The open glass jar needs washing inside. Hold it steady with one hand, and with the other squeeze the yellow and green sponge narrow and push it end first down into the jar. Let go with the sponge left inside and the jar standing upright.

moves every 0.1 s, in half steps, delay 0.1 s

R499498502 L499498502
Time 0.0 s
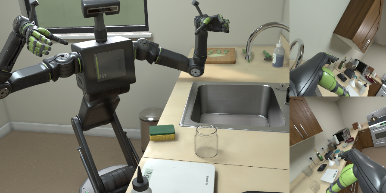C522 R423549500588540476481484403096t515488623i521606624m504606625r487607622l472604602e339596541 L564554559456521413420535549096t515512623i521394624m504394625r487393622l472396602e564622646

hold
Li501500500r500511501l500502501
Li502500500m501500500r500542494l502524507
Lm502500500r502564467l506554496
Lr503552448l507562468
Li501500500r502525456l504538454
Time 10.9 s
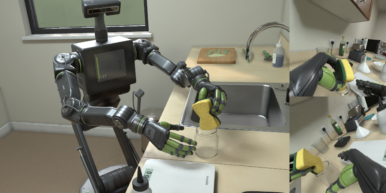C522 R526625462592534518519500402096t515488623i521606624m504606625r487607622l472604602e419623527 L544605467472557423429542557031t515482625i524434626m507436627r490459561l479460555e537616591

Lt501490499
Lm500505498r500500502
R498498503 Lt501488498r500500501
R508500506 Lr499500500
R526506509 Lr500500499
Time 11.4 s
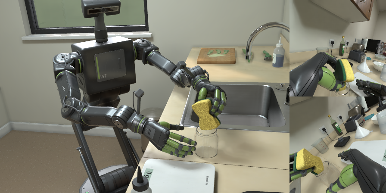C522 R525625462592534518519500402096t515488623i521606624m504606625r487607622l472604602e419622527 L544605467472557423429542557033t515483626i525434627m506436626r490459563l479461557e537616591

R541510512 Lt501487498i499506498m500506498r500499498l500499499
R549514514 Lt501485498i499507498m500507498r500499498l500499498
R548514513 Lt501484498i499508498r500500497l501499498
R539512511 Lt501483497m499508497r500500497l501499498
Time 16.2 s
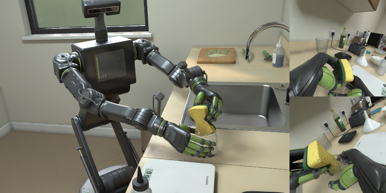C522 R542631466592534518519500402071t515505625i521590626m504591625r488591621l473589609e437616533 L540610468463562430424523561028t513479625i524435626m506436626r490458559l478460553e534614589

L508500496521500523500t503488498
L506502495521500523500t503486497i499507498m499507497r500500499
L508504496519498521500t503485497m499508497r500499498l500499499
L505506496l500499498
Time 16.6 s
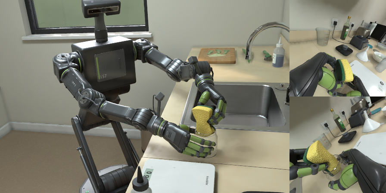C522 R542631466592534518519500402071t515505625i521590626m504591625r488591621l473589609e437616533 L541611467452564440422500563029t513479625i524435626m507436626r490459559l478460553e530603584

L505510496501500498500t503484497i499508498r500499498
L508512496494500491500
L510510497492500491500
L507506500r500499499
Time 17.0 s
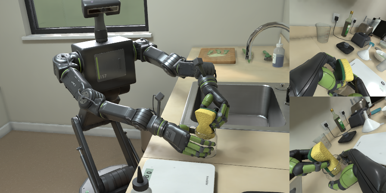C522 R542631465592534518519500402071t515505625i521590626m504591625r488591621l473589609e437616533 L543613465450564442422497563026t514478625i524436626m506437626r490457557l478459551e527598581

L503502502t501485498
Lt501486498i500506499
Lt500487498m500505499
Lt500487498i500505499m500504499
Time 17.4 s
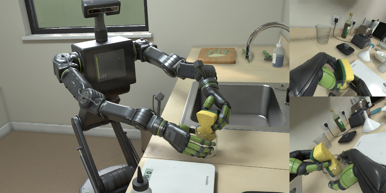C522 R542631465592534518519500402071t515505625i521590626m504591625r488591621l473589609e437616533 L544614464451564440422499563026t515479625i524437626m506439625r490457556l478459551e526598581

L495498506t500491498i499501499m500499499r500501502l500500501
L494498508t500500499i499492500m500489500r500501503l501503503
L494498508t500506499i499486499m500484499r500504507l501503506
L494498508t500496499i500497499m500494499r500502507l501501507
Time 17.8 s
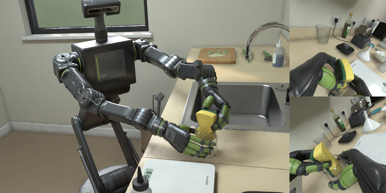C522 R542631465592534518519500402071t515505625i521590626m504591625r488591621l473589609e437616533 L543614464452564440422500563033t515481625i524432626m507434626r490458558l478459552e527600582

Lt500504500i500489499m499486500l500500505
Lt499516500i500479499m499480500r500499503
Lt499518499i499476498m499477499r500500502
Lt499516498i500487499m500488499
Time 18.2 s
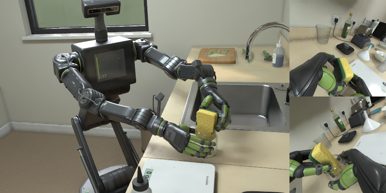C522 R542631465592534518519500402071t515505625i521590626m504591625r488591621l473589609e437616533 L543614465452564440422500563061t516492625i524416626m506416626r490460565l478461559e528601582

Lt500504499i500499500m500498500
L496494505t500498500i500504501
L496480505i500504501
L496462505m500501500
